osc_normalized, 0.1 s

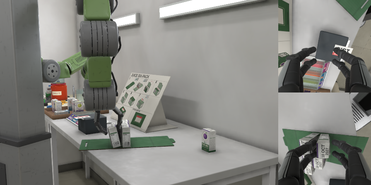R 303 -57 81, 20 -17 -96, -67 69 -26, 38, tips 19 -28 147, 18 27 147, -18 29 147, -18 -29 147. L 489 200 138, 0 0 -100, -97 25 0, 45, tips 18 31 147, 18 -31 147, -18 -31 147, -18 30 146. Base. Camera -651 -881 387, 81 58 -13, 58 -82 -2

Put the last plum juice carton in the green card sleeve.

[0.000, 0.000, 0.000, 0.000, 0.000, 0.000, 0.34, 0.000, 0.000, 0.000, 0.000, 0.000, 0.000, 0.000, 0.000, 0.000, 0.000, 0.000, 0.000, 0.000, 0.000, 0.000, 0.000, 0.000, 0.000, 0.28, 0.000, 0.000, 0.000, 0.000, 0.000, 0.000, 0.000, 0.000, 0.000, 0.000, 0.000, 0.000, 0.000, 0.000, 0.000]
